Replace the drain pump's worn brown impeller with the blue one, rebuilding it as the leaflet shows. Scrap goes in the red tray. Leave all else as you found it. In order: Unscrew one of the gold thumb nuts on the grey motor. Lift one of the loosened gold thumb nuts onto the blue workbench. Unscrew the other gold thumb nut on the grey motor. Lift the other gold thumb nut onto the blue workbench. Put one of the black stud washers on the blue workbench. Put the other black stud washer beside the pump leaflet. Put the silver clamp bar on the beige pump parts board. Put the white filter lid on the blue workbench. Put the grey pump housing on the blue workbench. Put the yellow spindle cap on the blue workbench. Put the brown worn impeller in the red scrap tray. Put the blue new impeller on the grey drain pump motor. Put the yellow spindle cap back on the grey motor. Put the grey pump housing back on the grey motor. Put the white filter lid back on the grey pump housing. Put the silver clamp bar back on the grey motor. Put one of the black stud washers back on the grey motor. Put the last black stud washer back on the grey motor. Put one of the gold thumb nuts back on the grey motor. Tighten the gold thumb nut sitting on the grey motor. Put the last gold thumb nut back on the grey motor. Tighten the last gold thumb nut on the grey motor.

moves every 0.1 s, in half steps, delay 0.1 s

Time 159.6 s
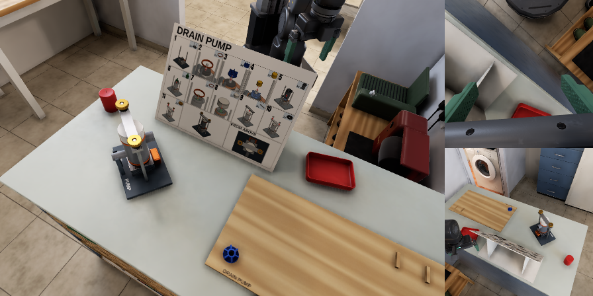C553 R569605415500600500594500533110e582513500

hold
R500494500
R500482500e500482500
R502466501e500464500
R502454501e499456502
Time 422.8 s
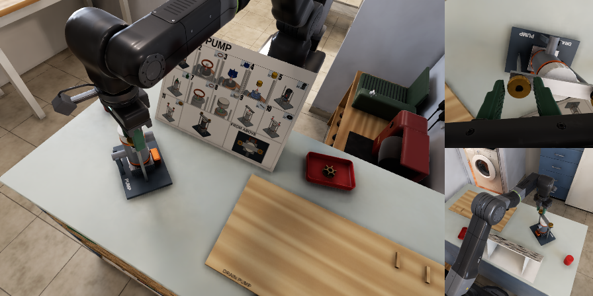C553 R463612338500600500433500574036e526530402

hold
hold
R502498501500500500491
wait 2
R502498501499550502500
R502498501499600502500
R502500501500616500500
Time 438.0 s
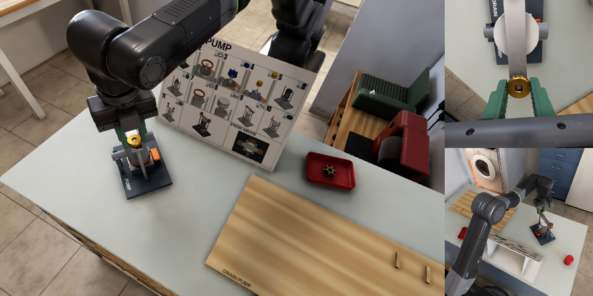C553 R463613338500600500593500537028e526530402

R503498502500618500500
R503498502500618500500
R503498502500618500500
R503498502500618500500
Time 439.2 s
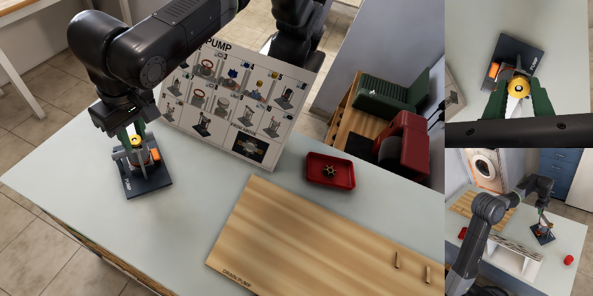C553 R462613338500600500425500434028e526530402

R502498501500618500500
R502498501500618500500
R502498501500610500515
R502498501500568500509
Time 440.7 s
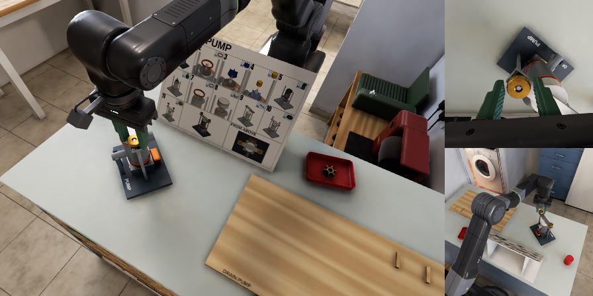C553 R462613338500600500407500536037e526530402

R502498501500400500500
R503498502500384500500
R503498502500384500500
R502498501500382500500
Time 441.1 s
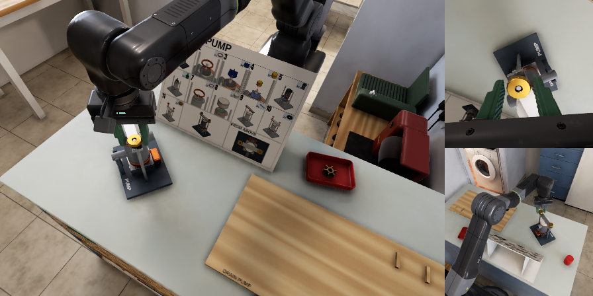C553 R463613338500600500405500468037e526530402

R502498501500382500500
R502498501500382500500
R502498501500382500500
R502498501500382500500
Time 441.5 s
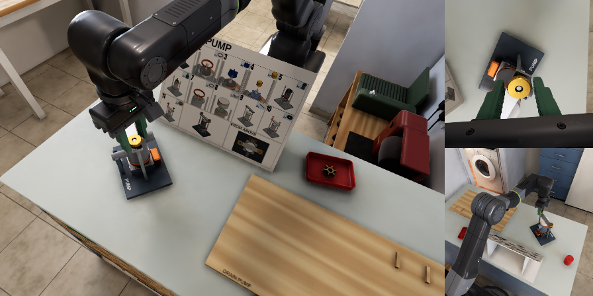C553 R463613338500600500466500406037e526530402

R502500501501382498500
R501498503501382498500
R501498503500382500500
R503498502499382502500
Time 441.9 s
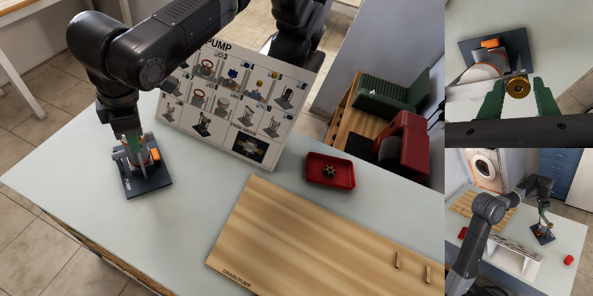C553 R462613338500600500553500415037e526531402

R503498502500382500500
R502498501500382500500
R502500501500384500500
R502498501500384500500
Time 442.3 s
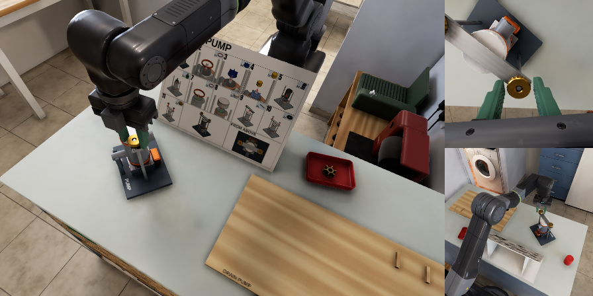C553 R462613338500600500599500488037e526530402

R502498501500382500500
R502498501500382500500
R503498502500382500500
R502498501500382500500
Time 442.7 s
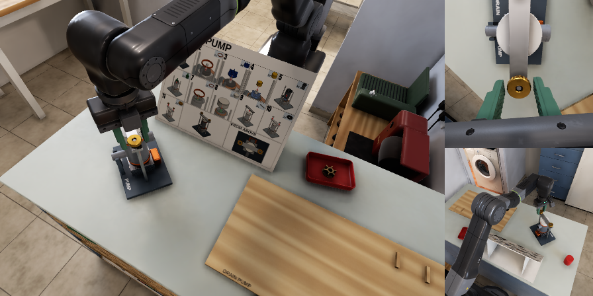C553 R462613338500600500579500561037e526530402

R502498501499382502500
R502500501499382502500
R503498502500382500500
R502498501500382500500
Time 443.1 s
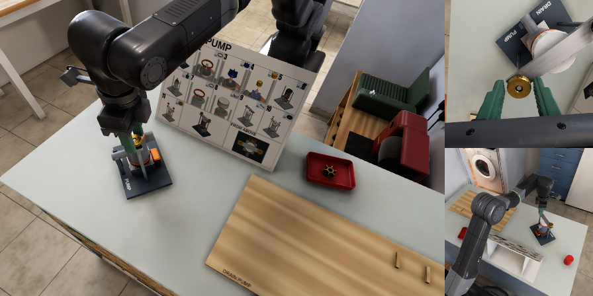C553 R463613338500600500501500600037e526530402

R502498501500390500485
R501498503500432500500
hold
hold
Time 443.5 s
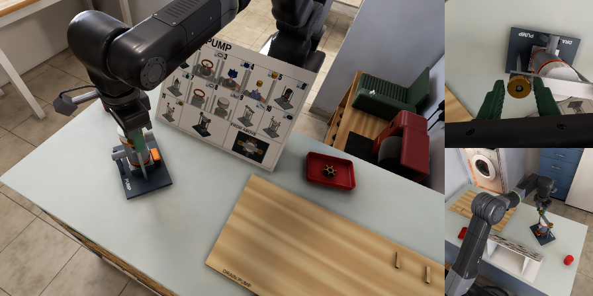C553 R462613338500600500433500574031e526530402

R503498502500500500500
hold
hold
R502498501500500500490
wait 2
R502498501500550500500
R502498501500598500500
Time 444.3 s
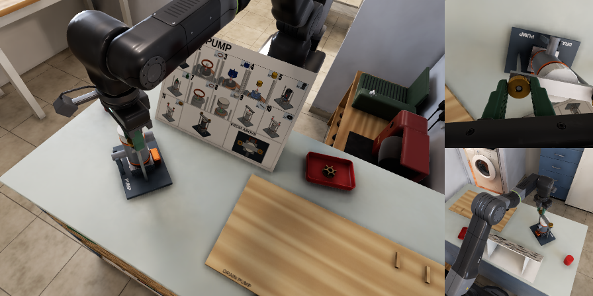C553 R462613338500600500436500577029e526530402

R502498501500616500500
R502498501500616500500
R502498501500616500500
R502498501500618500500
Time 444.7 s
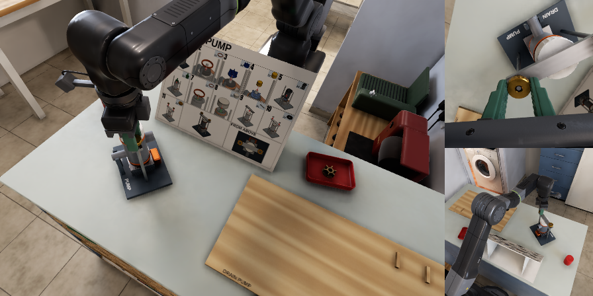C553 R462613338500600500507500600029e526530402

R502498501500618500500
R502498501500618500500
R502498501500618500500
R502498501500618500500
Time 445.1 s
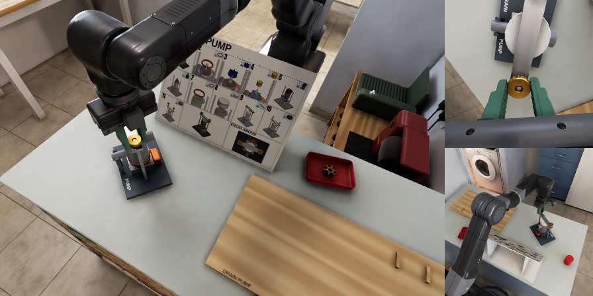C553 R462613338500600500588500548029e526530402

R502498501500616500500
R502498501500616500500
R502498501500618500500
R502498501500618500500
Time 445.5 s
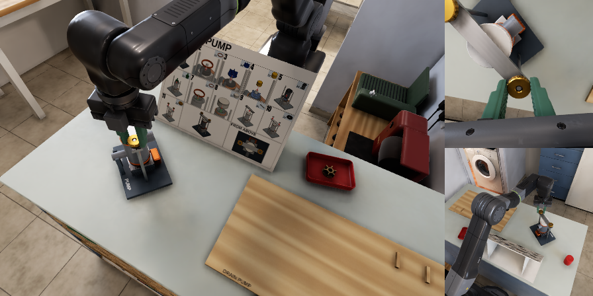C553 R462613338500600500596500473029e526530402

R502500501500618500500
R502500501500618500500
R502500501500618500500
R502500501500618500500
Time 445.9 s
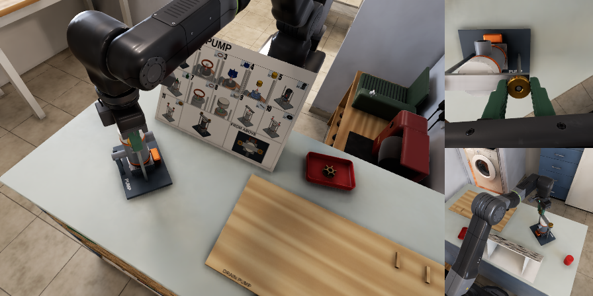C553 R462613338500600500540500408029e526531402

R503498502500618500500
R503498502500620500500
R502498501500620500500
R502498501500620500500
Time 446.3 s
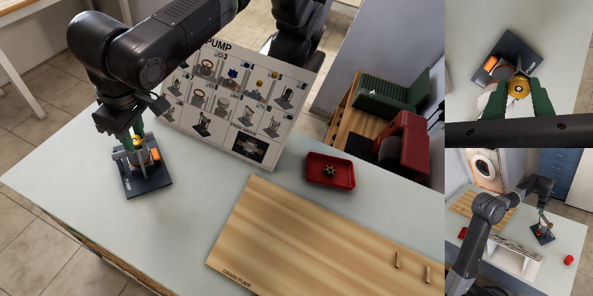C553 R463613338500600500454500411029e526531402

R501500503500620500500
R502500501500620500500
R502500501500620500500
R502498501502610501500
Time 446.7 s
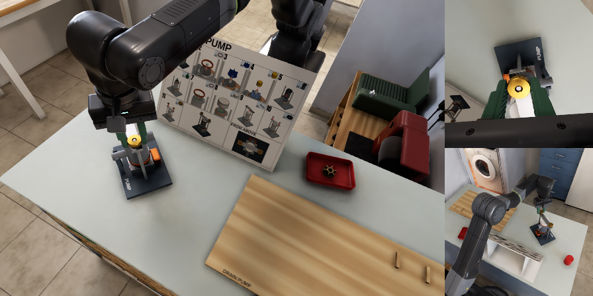C553 R463613338501600500402501480029e526531402

R502498504502570501500
R502498501499526502500
hold
hold
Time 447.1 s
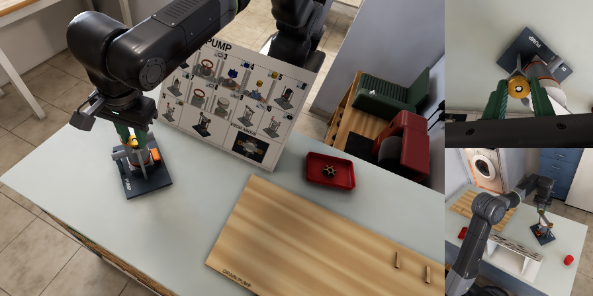C553 R463613338500600500405500531028e526530402

R502498501500502500515
R502498501500502500514
hold
hold
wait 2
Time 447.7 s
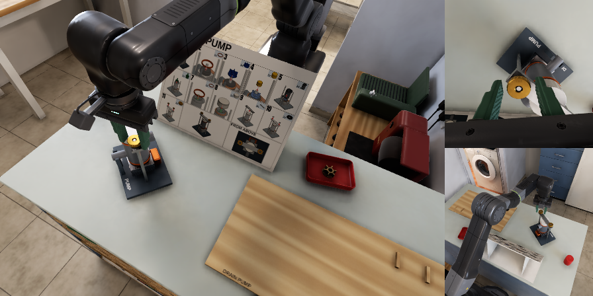C553 R462613338500600500405500532042e526530402

R503496502
R503484502
R502468501
R502452501
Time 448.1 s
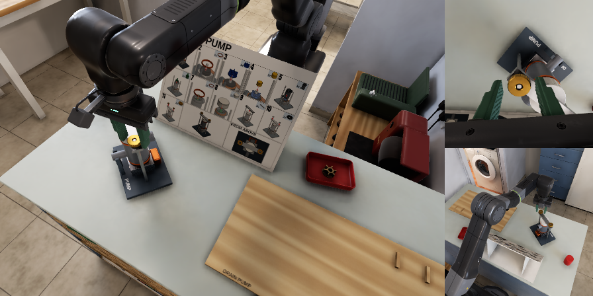C553 R463610338500600500405500532042e526530402

R502442501500500500540
R502434501500500500540
R501436503500500500540
R502448504500500500540
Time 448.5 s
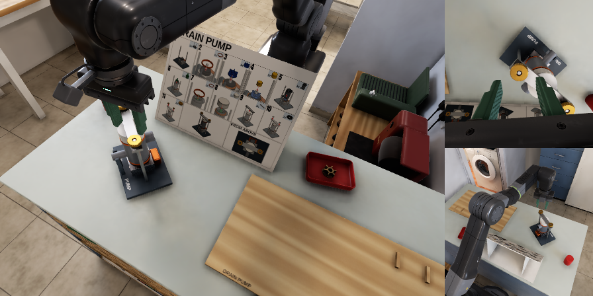C553 R462596338500600500405500532066e528527404

R502464501500500500540
R502480501500500500528
R502494501
hold
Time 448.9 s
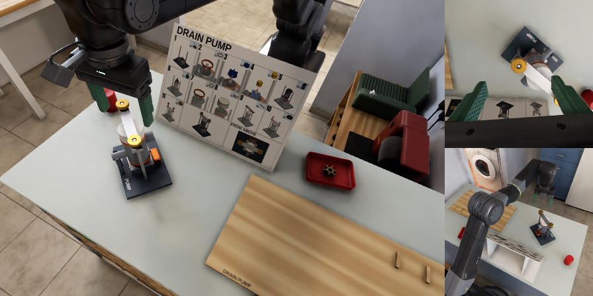C553 R462592338500600500405500532095e528527404

hold
hold
hold
hold
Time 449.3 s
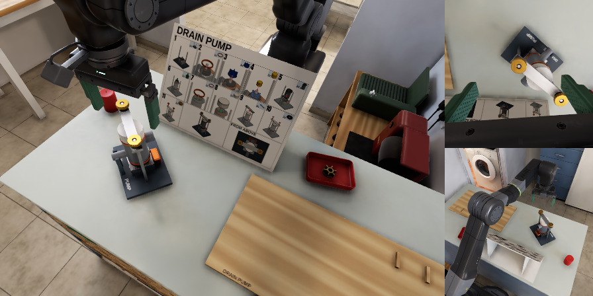C553 R462592338500600500405500532110e528527404

hold
hold
hold
hold
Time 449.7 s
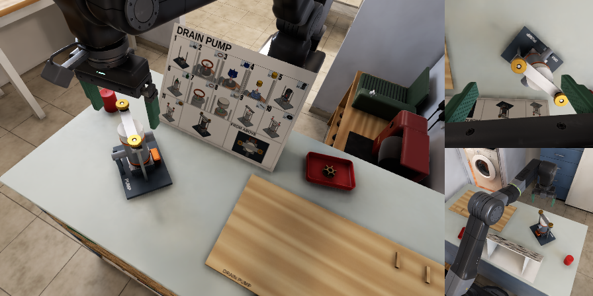C553 R462592338500600500405500532110e528527404

done
